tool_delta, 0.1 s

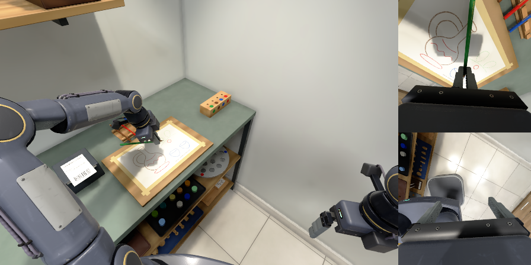R 320 461 128, 0 100 0, 98 0 -20, 110. L -168 548 503, 22 96 17, -8 -15 98, 6. Base. Camera 626, 0 71 71, 100 0 0

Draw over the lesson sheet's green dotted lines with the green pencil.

R500500500500500500500 L482457504502501477494 B500500500
